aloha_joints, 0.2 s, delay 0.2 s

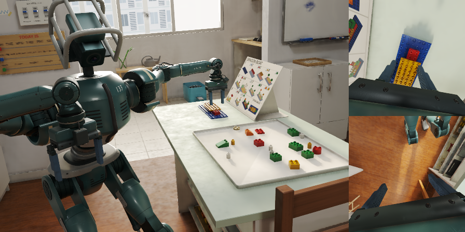R joints 122 62 -98 124 -67 98 -117, 342 -237 182, 0 0 -100, 0 100 0, 110. L joints 89 128 -86 66 -89 93 -90, -1 757 69, 2 -1 -100, -46 -89 0, 56. Torso joints 263. Base. Camera 1091 -579 558, -70 65 -31, 69 72 -7
[1.549, 2.241, -1.509, 1.159, -1.558, 1.615, -1.564, 0.51, 2.122, 1.076, -1.716, 2.167, -1.164, 1.707, -2.041, 1.00, 0.263, 0.000, 0.000, 0.000]

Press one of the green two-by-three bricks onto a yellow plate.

[1.496, 2.077, -1.400, 1.240, -1.508, 1.636, -0.951, 0.51, 2.132, 1.072, -1.710, 2.158, -1.151, 1.718, -2.043, 1.00, 0.257, 0.000, 0.000, 0.000]
